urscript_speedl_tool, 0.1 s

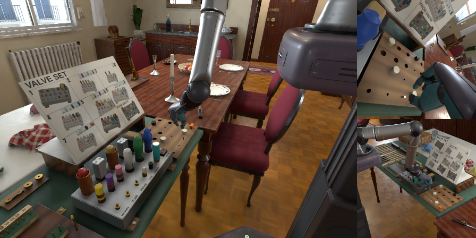R 13 438 734, 17 96 23, -73 -3 68, 5, tips 15 32 124, 16 60 126, 6 43 75, -10 41 65, -21 39 59. Base. Camera 558, 1 49 87, 100 -2 0

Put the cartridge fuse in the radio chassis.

speedl(in_tool([-0.047, -0.001, 0.151, -0.19, -0.10, -0.67]), a=5)
rq_move(242)
set_thumb([0.000, 0.000, 0.000])
set_index([0.000, 0.000, 0.000])
set_middle([0.000, 0.000, 0.000])
set_ring([0.000, 0.000, 0.000])
set_little([0.000, 0.000, 0.000])
set_base([0.000, 0.000, 0.00])
